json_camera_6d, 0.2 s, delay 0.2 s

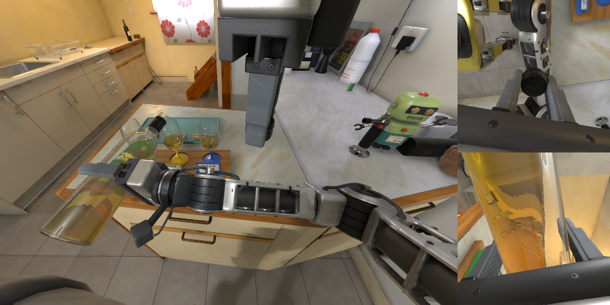R -245 54 302, -99 -9 13, -5 -59 -80, 73. L 36 -31 173, 0 73 69, 37 -64 67, 31. Base. Head 12 44. Camera 406, 0 -72 -69
{"right": {"position": [-0.245, 0.054, 0.302], "rotation": [-0.144, 0.800, -0.582, -0.050, -0.593, -0.804], "gripper": 0.073}, "left": {"position": [0.036, -0.031, 0.173], "rotation": [-0.928, -0.256, 0.272, 0.374, -0.638, 0.673], "gripper": 0.031}, "base": [0.000, 0.000, 0.000], "head": [0.202, 0.763]}

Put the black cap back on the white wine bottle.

{"right": {"position": [-0.240, 0.053, 0.303], "rotation": [-0.151, 0.816, -0.558, -0.060, -0.571, -0.818], "gripper": 0.062}, "left": {"position": [0.036, -0.031, 0.173], "rotation": [-0.928, -0.256, 0.272, 0.374, -0.639, 0.673], "gripper": 0.021}, "base": [0.000, 0.000, 0.000], "head": [0.202, 0.762]}
